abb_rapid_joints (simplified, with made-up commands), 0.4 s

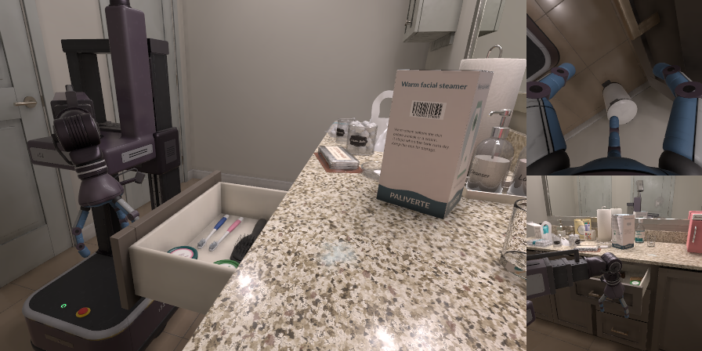R joints -50 37 40 9 -78 20, 381 461 58, 0 26 -97, 87 47 13, 120, tips 0 -68 146, 59 34 147, -59 34 147. Torso joints 519. Camera 846 956 421, -90 -29 -33, -31 95 2
MoveAbsJ [-50.3,36.9,39.6,9.5,-78.4,19.9], v10, fine, tool0;
g_MoveTo 120.0;
Set_thumb [0.0,-68.1,146.5];
Set_index [58.9,33.9,146.8];
Set_middle [-58.9,33.9,146.5];
Set_torso [519.5];

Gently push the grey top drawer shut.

MoveAbsJ [-50.9,39.8,42.5,9.3,-78.4,20.5], v30, fine, tool0;
g_MoveTo 120.5;
Set_thumb [0.0,-68.3,146.4];
Set_index [58.8,33.8,146.7];
Set_middle [-59.3,34.0,146.5];
